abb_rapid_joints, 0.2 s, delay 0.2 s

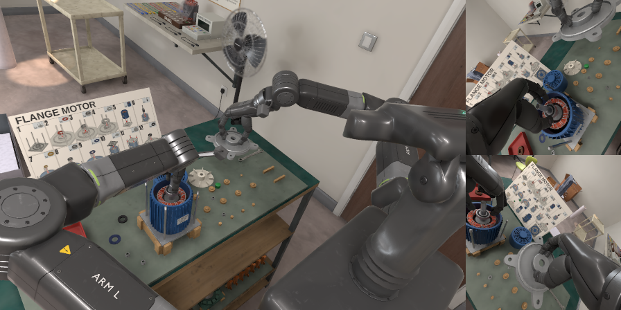R joints 111 57 -99 106 87 -62 27, 500 -219 1131, 0 0 -100, 91 42 0, 37, tips 15 21 124, 23 72 125, 7 74 126, -10 43 56, -22 42 51. L joints 109 25 -105 105 71 -59 65, 482 -2 1070, 0 0 -100, -91 42 0, 34, tips 15 -21 124, 25 -69 125, 5 -71 126, -10 -43 56, -22 -42 51. Torso joints 348. Base. Camera -4 337 1664, 52 -59 -62, -64 -75 17
T_ROB_R: MoveAbsJ [111.3,57.2,-98.8,105.8,87.3,-61.5,26.9], vmax, fine, tool0;
T_ROB_R: g_MoveTo 36.8;
T_ROB_R: Set_thumb [15.3,21.1,124.3];
T_ROB_R: Set_index [23.4,72.3,125.2];
T_ROB_R: Set_middle [6.7,73.5,125.6];
T_ROB_R: Set_ring [-10.3,42.8,55.7];
T_ROB_R: Set_little [-22.1,42.2,50.9];
T_ROB_L: MoveAbsJ [108.7,24.6,-105.1,105.2,70.6,-59.0,64.6], vmax, fine, tool0;
T_ROB_L: g_MoveTo 34.1;
T_ROB_L: Set_thumb [14.9,-20.9,124.3];
T_ROB_L: Set_index [24.8,-68.9,125.2];
T_ROB_L: Set_middle [5.4,-71.0,125.6];
T_ROB_L: Set_ring [-10.2,-42.8,56.1];
T_ROB_L: Set_little [-21.9,-41.8,50.8];
Set_torso [347.9];
Set_base [0.0,0.0,0.0];

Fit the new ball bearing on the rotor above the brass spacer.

T_ROB_R: MoveAbsJ [111.4,57.1,-98.8,105.7,87.5,-61.7,26.8], vmax, fine, tool0;
T_ROB_R: g_MoveTo 22.3;
T_ROB_R: Set_thumb [16.5,41.0,119.4];
T_ROB_R: Set_index [22.7,63.0,123.2];
T_ROB_R: Set_middle [6.0,63.0,122.4];
T_ROB_R: Set_ring [-10.5,43.1,55.4];
T_ROB_R: Set_little [-21.7,42.2,50.9];
T_ROB_L: MoveAbsJ [113.7,24.8,-102.4,103.3,78.4,-61.6,60.0], vmax, fine, tool0;
T_ROB_L: g_MoveTo 42.1;
T_ROB_L: Set_thumb [15.0,-17.6,124.3];
T_ROB_L: Set_index [23.8,-75.2,125.3];
T_ROB_L: Set_middle [6.4,-75.1,125.6];
T_ROB_L: Set_ring [-10.2,-41.2,61.7];
T_ROB_L: Set_little [-21.5,-39.8,57.1];
Set_base [0.0,0.1,0.0];
